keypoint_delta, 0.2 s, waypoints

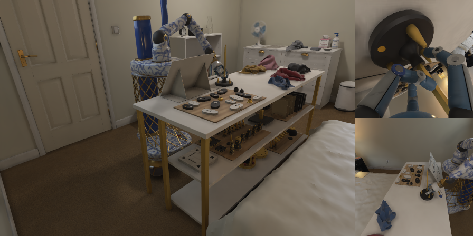R 352 434 1757, 39 76 -51, 55 -64 -53, 46, tips 0 29 102, 26 14 146, -31 13 149. Base. Camera 1249, -2 40 92, 100 5 0

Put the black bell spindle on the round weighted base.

R501500499496504503503496496t500500498i506504501m497502500 B500500500
